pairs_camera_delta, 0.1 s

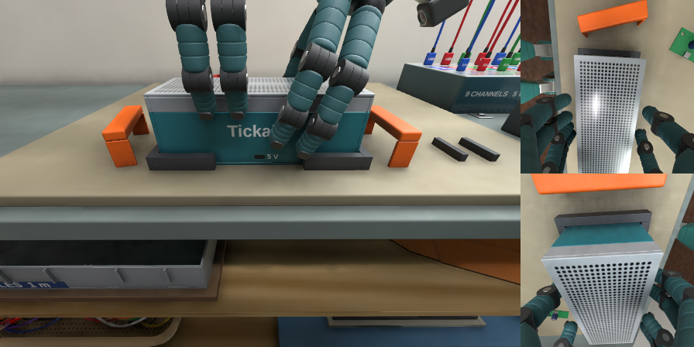R 28 -61 208, -38 77 51, 0 55 -84, 95, tips 0 -57 145, 12 55 147, -12 55 147. L -29 -83 194, 1 83 56, -1 -56 83, 84, tips 0 51 145, 12 -50 146, -12 -50 146. Base. Head 0 33. Camera 116, 0 -83 -55

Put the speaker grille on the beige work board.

R: position x=+0 y=+0 z=+0 rotation rx=+0.0 ry=-0.1 rz=+0.0 grip=-12 thumb thumb_x=+0 thumb_y=+11 thumb_z=+0 index index_x=+0 index_y=-7 index_z=+0 middle middle_x=+0 middle_y=-7 middle_z=+0 | L: position x=+0 y=+0 z=+0 grip=-10 thumb thumb_x=+0 thumb_y=-6 thumb_z=+0 index index_x=+0 index_y=+9 index_z=+0 middle middle_x=+0 middle_y=+9 middle_z=+0 | base forward=+0 left=+0 turn_left=+0.0
